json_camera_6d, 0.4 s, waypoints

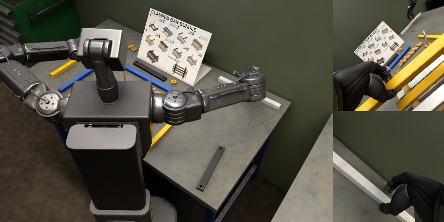R 442 -118 1584, 3 66 75, 64 -58 50, 33, tips 12 17 104, 20 62 106, 6 62 106, -8 33 56, -18 33 50. L -310 -189 1468, 2 66 75, -73 52 -44, 20, tips 12 -24 104, 20 -56 105, 5 -56 105, -8 -36 47, -18 -35 43. Base. Camera 1190, -2 -66 -75
{"right": {"position": [0.442, -0.118, 1.584], "rotation": [-0.766, -0.468, 0.441, 0.642, -0.584, 0.496], "gripper": 0.033, "thumb": [0.012, 0.017, 0.104], "index": [0.020, 0.062, 0.106], "middle": [0.006, 0.062, 0.106], "ring": [-0.008, 0.033, 0.056], "little": [-0.018, 0.033, 0.050]}, "left": {"position": [-0.310, -0.189, 1.468], "rotation": [0.678, 0.541, -0.497, -0.734, 0.520, -0.436], "gripper": 0.020, "thumb": [0.012, -0.024, 0.104], "index": [0.020, -0.056, 0.105], "middle": [0.005, -0.056, 0.105], "ring": [-0.008, -0.036, 0.047], "little": [-0.018, -0.035, 0.043]}, "base": [0.000, 0.000, 0.000]}

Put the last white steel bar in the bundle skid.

{"right": {"position": [0.441, -0.118, 1.583], "rotation": [-0.766, -0.467, 0.441, 0.642, -0.586, 0.495], "gripper": 0.033, "thumb": [0.012, 0.017, 0.104], "index": [0.020, 0.061, 0.105], "middle": [0.006, 0.062, 0.106], "ring": [-0.008, 0.033, 0.056], "little": [-0.018, 0.033, 0.049]}, "left": {"position": [-0.311, -0.189, 1.467], "rotation": [0.678, 0.540, -0.498, -0.734, 0.522, -0.434], "gripper": 0.005, "thumb": [0.014, -0.041, 0.099], "index": [0.019, -0.047, 0.103], "middle": [0.005, -0.048, 0.102], "ring": [-0.008, -0.035, 0.048], "little": [-0.018, -0.035, 0.043]}, "base": [0.003, -0.008, 0.012]}
